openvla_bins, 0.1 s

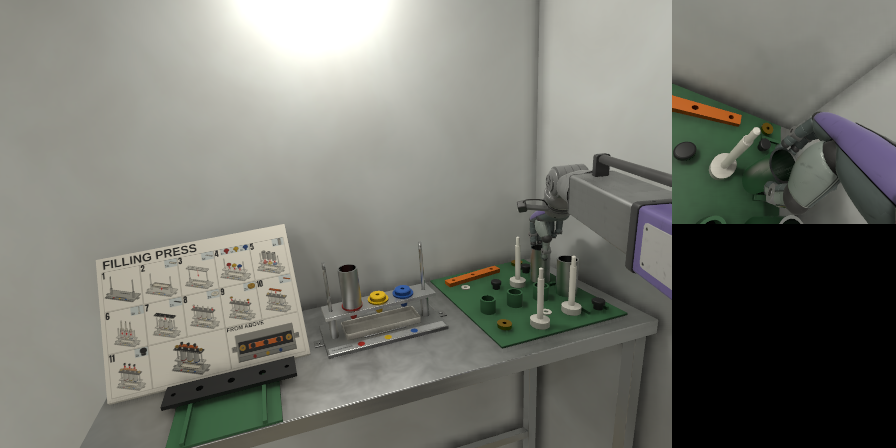R 520 66 940, 13 95 29, 18 -31 93, 38, tips 15 18 122, 24 71 123, 6 71 123, -8 30 72, -16 30 63. Base. Camera 1366, -14 -95 -29

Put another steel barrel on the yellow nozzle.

125 113 123 128 128 128 62 128 128 128 128 128 128 128 128 128 128 128 127 128 128 128 128 128 128
